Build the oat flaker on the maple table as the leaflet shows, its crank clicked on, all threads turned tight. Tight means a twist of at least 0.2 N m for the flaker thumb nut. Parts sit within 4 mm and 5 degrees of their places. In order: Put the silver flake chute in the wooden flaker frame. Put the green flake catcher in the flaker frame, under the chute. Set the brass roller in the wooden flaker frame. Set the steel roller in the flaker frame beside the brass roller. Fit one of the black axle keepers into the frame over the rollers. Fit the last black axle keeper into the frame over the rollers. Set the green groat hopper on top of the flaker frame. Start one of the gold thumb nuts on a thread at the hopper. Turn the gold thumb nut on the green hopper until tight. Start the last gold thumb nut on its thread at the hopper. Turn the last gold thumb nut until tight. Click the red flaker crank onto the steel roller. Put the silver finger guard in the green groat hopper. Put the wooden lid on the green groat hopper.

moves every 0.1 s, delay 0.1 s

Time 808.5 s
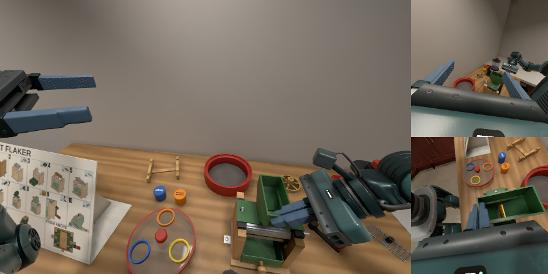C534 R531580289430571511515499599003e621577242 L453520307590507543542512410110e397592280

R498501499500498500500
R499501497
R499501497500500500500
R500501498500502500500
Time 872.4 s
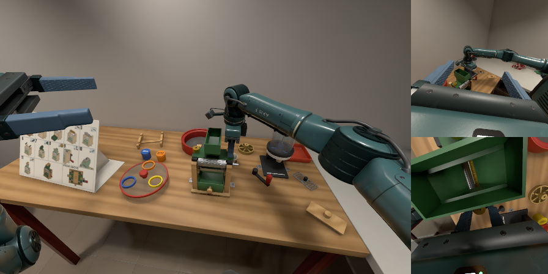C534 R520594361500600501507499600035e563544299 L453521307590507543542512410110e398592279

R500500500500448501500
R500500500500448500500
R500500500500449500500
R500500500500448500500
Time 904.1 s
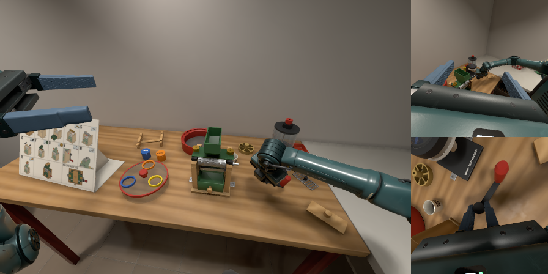C534 R552617351516591539555525421023e600563281 L453520307590507543542512410110e397591279

R489499503503500523500
R488497503503500523500
R488495503504500523500
R489492503504499523500
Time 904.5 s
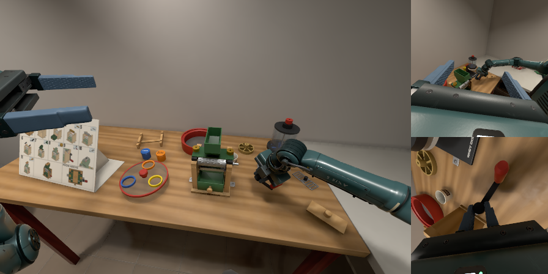C534 R548617352487590543545544422023e607567274 L453520307590507543542512410110e397591279

R491489503503499523500
R492487503503500523500
R492486502503500523500
R493485502503500522500e507506486
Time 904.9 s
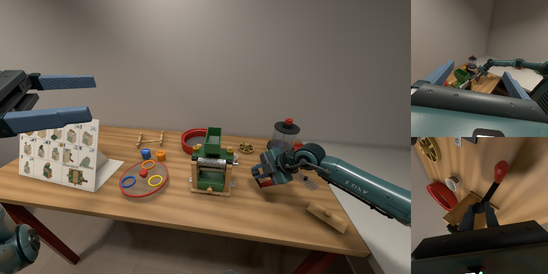C534 R543611353453575547524562425023e612571266 L453520307590507543542512410110e397591279

R495483502503500522500
R494483502503499523500
R493486502503499522500
R490489503503500519500
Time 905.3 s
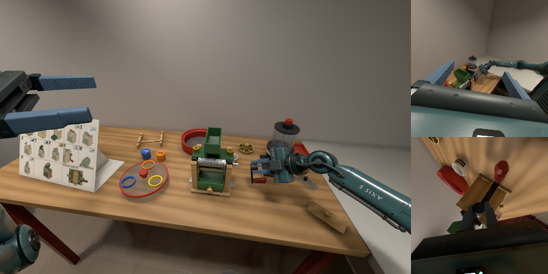C534 R541604354430552549502570428023e613575261 L453521307590507543542512410110e398592279

R487498502502500511500
R486506501501500504500
R491506501
R496504501
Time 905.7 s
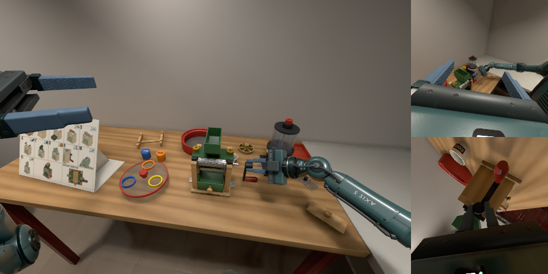C534 R535604355424541550492571430023e611581259 L453521307590507543542512410110e398592279

hold
R499500500
hold
hold
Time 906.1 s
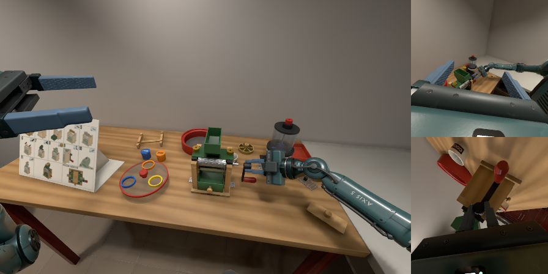C534 R535605355424541550492571430023e610582260 L453521307590507543542512410110e398592279

hold
R496497499499501500500
R491495499499502500500
R490496500
R490498500
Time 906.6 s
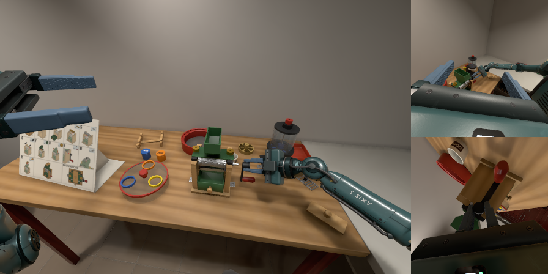C534 R533604355424541551491570430023e610581260 L453521307590507543542512410110e397592279

R491499501
R492500501
R493500501
R494500501
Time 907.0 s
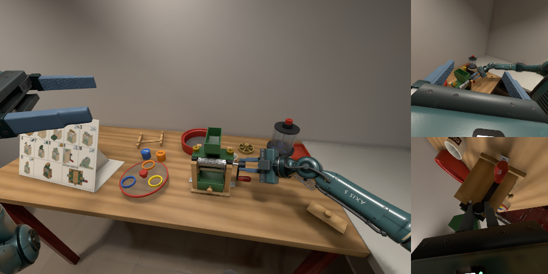C534 R529603355425541551491570430023e609581262 L453521307590507543542512410110e398592279

R496500500
hold
hold
hold
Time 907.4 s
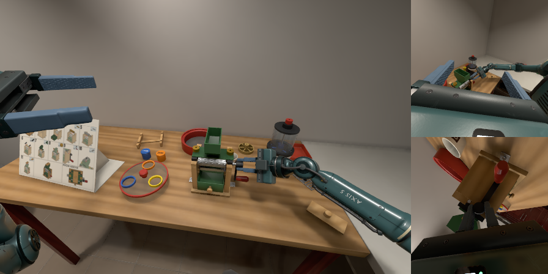C534 R527603355425541551491570430023e608581263 L453521307590507543542512410110e398592279

R497500501
R493500501
R492500501
R492499501
R491500500
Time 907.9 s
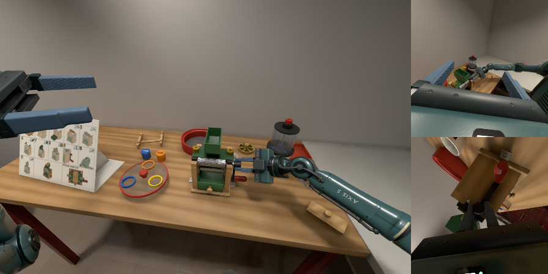C534 R525603356425541551490570430023e607581264 L453521307590507543542512410110e398592279

R489500501
R486499501
R484499501
R484499501
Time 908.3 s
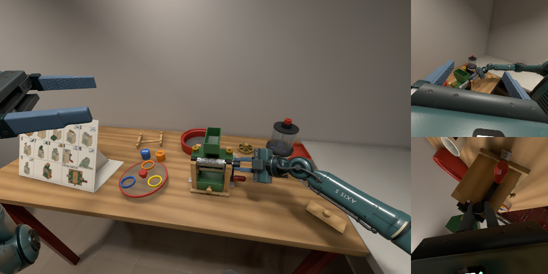C534 R524603356425541552490570430023e606581265 L453521307590507543542512410110e397592280

hold
R484499501500499501500
hold
hold
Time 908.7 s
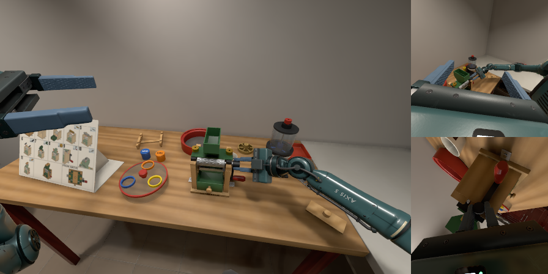C534 R524603356426542552490570429023e606581265 L453520307590507543542512410110e397592280

R490499500
R495499500
R498499499
R501499499
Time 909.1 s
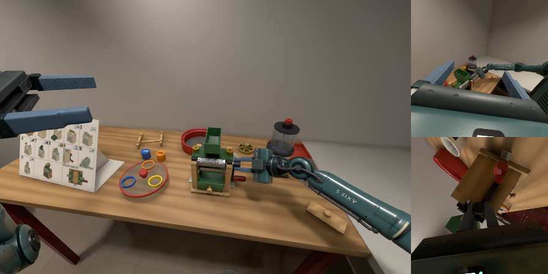C534 R525603356426542552490570429023e607581264 L453521307590507543542512410110e397592279

R503499498
R505499498
hold
hold
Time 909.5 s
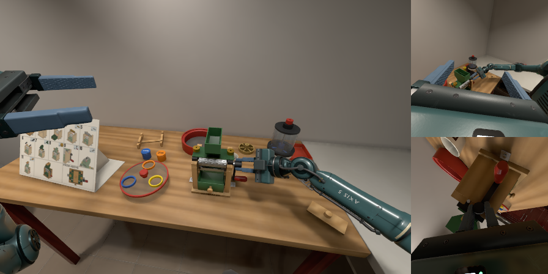C534 R526603356425542552490570429023e608581263 L453521307590507543542512410110e398592279

R502499500500500500519
hold
hold
hold
